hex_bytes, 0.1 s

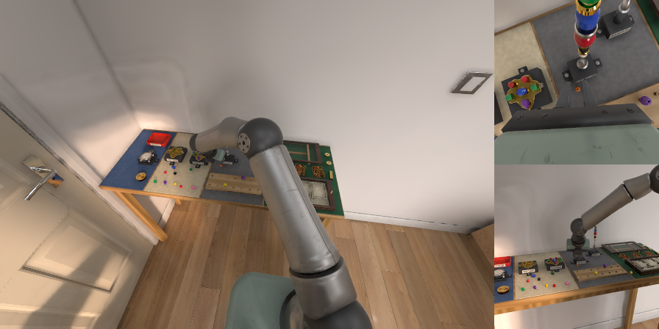R -132 685 635, 21 86 46, 91 0 -42, 20. Camera 742, 0 76 66, 100 0 0

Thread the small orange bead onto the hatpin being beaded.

7CE80684C800800800D1A
